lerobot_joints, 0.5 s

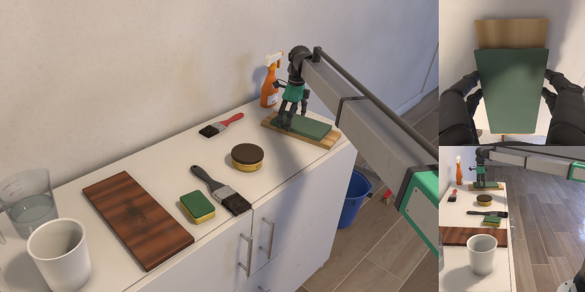R joints 79 267 267 0 -90 45, 249 -994 38, 0 0 -100, -55 -83 0, 103, tips 18 -59 148, 18 60 148, -18 59 148, -18 -60 148. Torso joints 753. Camera 471 187 708, 3 -83 -56, -100 -4 0
{"j1.pos": 78.7, "j2.pos": 267.1, "j3.pos": 267.1, "j4.pos": 0.0, "j5.pos": -90.0, "j6.pos": 45.0, "grip.pos": 82, "thumb_x.pos": 18.5, "thumb_y.pos": -59.2, "thumb_z.pos": 147.8, "index_x.pos": 18.4, "index_y.pos": 59.8, "index_z.pos": 147.7, "middle_x.pos": -18.4, "middle_y.pos": 59.4, "middle_z.pos": 147.8, "ring_x.pos": -18.4, "ring_y.pos": -59.5, "ring_z.pos": 147.7, "t1.pos": 753.1}

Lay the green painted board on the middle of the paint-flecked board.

{"j1.pos": 78.7, "j2.pos": 267.2, "j3.pos": 267.3, "j4.pos": 0.0, "j5.pos": -90.0, "j6.pos": 45.0, "grip.pos": 88, "thumb_x.pos": 18.4, "thumb_y.pos": -63.7, "thumb_z.pos": 147.6, "index_x.pos": 18.4, "index_y.pos": 64.1, "index_z.pos": 147.7, "middle_x.pos": -18.4, "middle_y.pos": 63.7, "middle_z.pos": 147.8, "ring_x.pos": -18.4, "ring_y.pos": -64.0, "ring_z.pos": 147.7, "t1.pos": 753.8}
